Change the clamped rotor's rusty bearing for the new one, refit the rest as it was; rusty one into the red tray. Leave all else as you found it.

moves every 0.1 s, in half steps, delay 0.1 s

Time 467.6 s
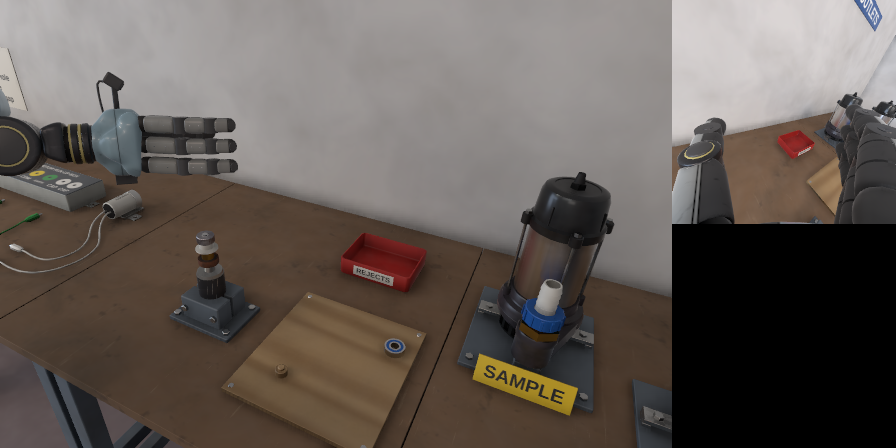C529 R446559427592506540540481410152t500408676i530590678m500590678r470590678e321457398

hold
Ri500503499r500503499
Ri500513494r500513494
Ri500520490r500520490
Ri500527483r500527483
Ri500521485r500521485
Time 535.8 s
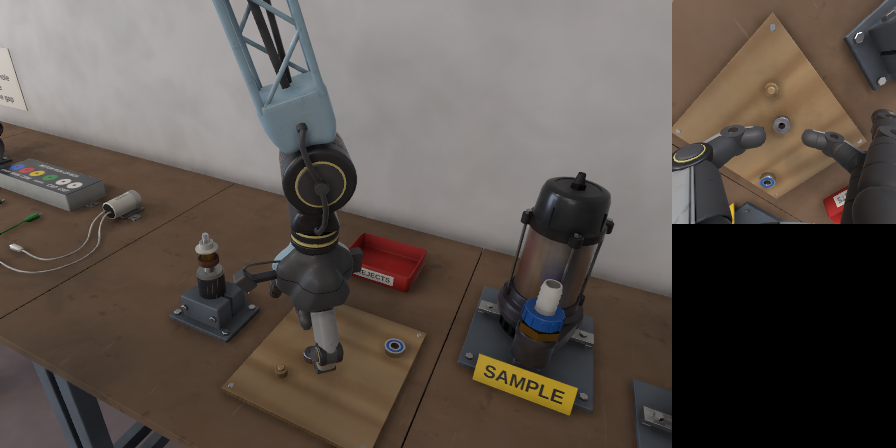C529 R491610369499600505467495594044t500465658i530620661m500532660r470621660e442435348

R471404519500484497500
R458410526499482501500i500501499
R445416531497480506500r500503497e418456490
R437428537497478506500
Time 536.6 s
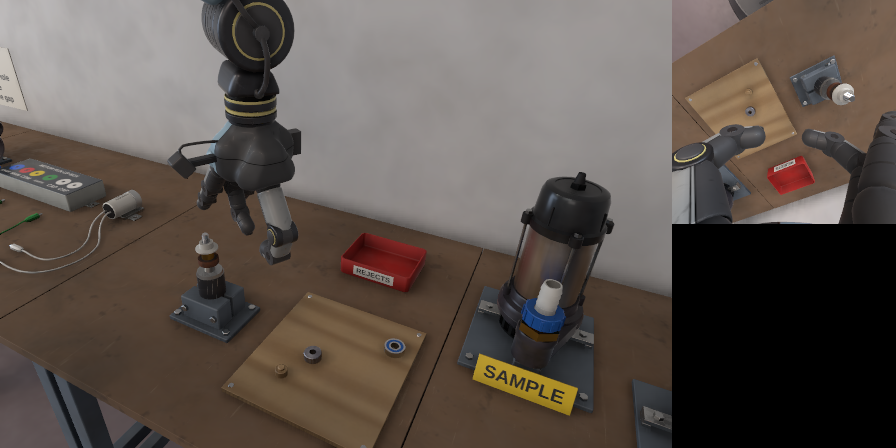C529 R467577383498600504441496581044t500465658i530623659m500533660r470622659e408416341

R415502548499484501500i500503497
R432528540499488501500
R457548528501492501500
R480556512
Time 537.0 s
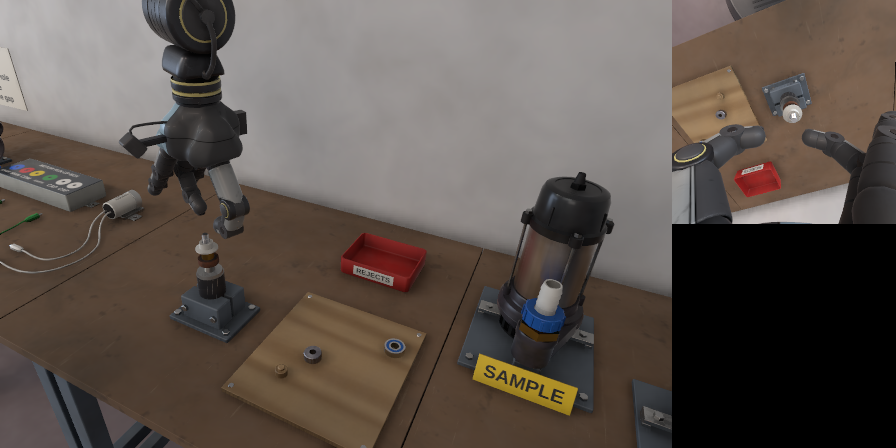C529 R450580392497600503433496574044t500465658i530623659m500533660r470622659e405417345

R494552503
R500540500
R501528499
R499518499
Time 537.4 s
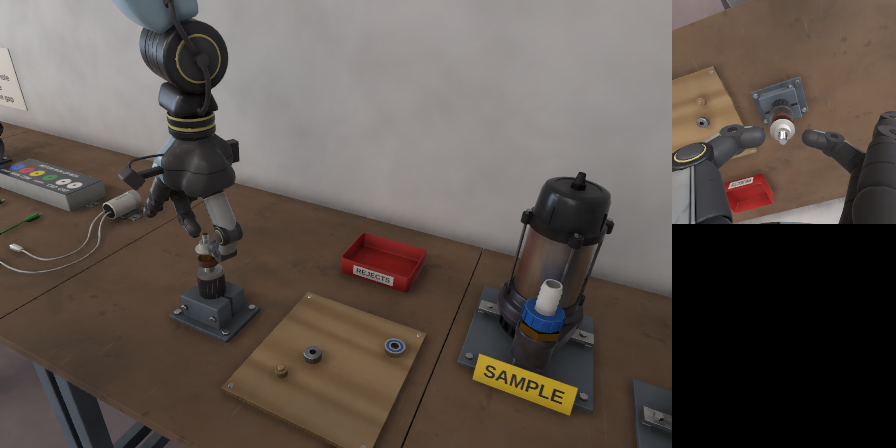C529 R449590393497600503432495573044t500465658i530623659m500533660r470622659e412421351

R499510499
R500504500
hold
hold
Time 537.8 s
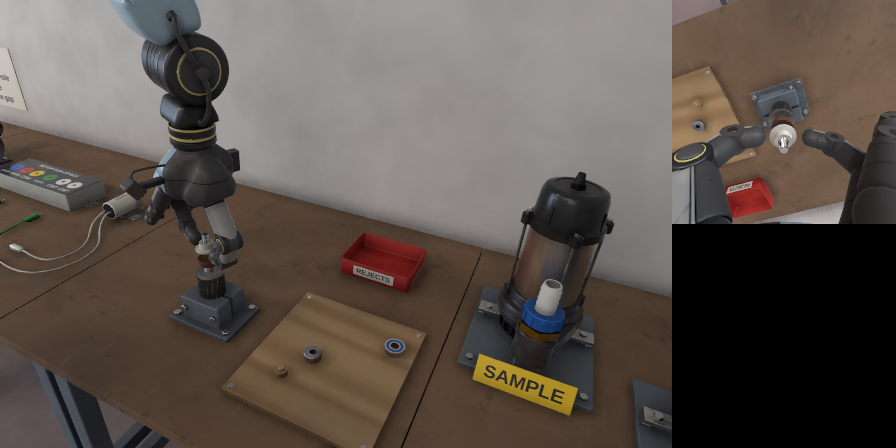C529 R449592393497600504432495573044t500465658i530623659m500533660r470622659e413421352

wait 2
Rt500505500i500502498m500496500r500502498
Rt500507500m500495500
Rm500495500
Rt500504500m500495500r500503497
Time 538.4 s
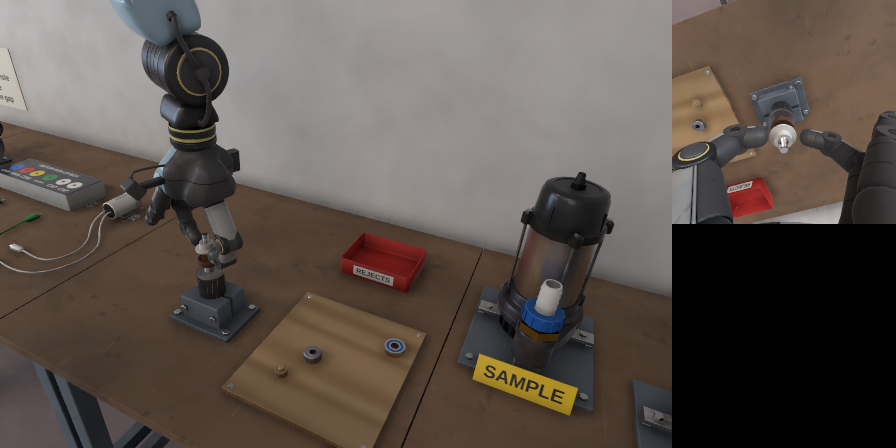C529 R449592393497600504432495573035t500470658i530622660m500528660r470621660e413421352

Rt500503500m500495500
Rt500498500m500495500
Rt500498500m500499500
Rt500500499i500501499m500498498r500502498
R500498500t500502499i500499501r500499500
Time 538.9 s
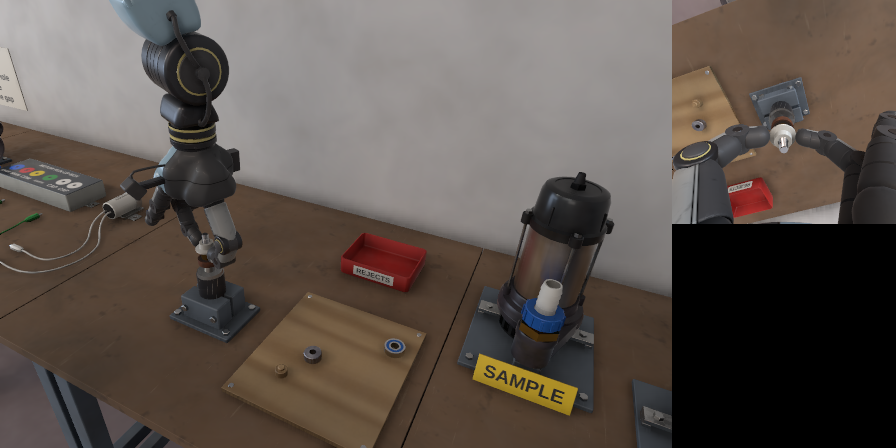C529 R449592393497600504432495573031t500470658i530621660m500524660r470621660e413421352

R500496500t500503499i500498502m500497499r500498501
R500490500i500498502r500499501
R500482500i500498502r500501499
R500474500i500498502
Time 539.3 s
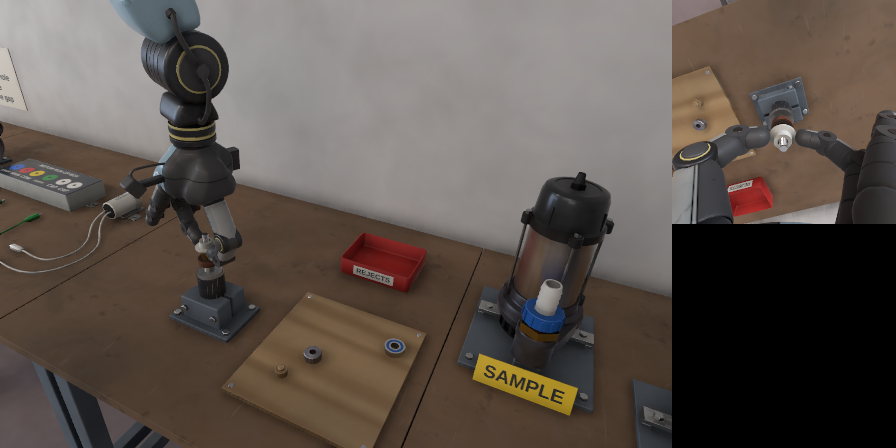C529 R449591393497600504432495573030t500471658i530619662m500524660r470615665e411420350

R500466500
R504454496499502501500r500498502
R510442490499508501500r500496503
R525440474500518500500
